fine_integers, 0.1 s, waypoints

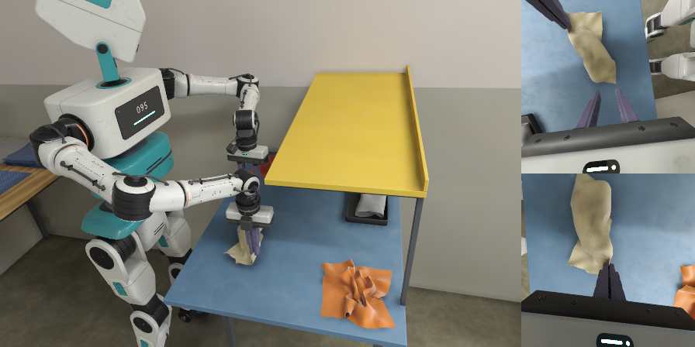R 489 -57 48, -2 5 -100, 99 10 -1, 2. L 401 139 126, 0 -5 -100, -100 0 0, 36. Base. Camera 887 -815 841, -36 77 -52, 92 37 -9
48946,-5653,4815,-20746,-22975,-407,223,40127,13926,12561,21922,-21949,564,3632,0,0,0

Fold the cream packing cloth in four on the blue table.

50027,-5403,3515,-20827,-23068,-406,3423,39833,13804,11862,21673,-22274,458,3632,-1,-1,4
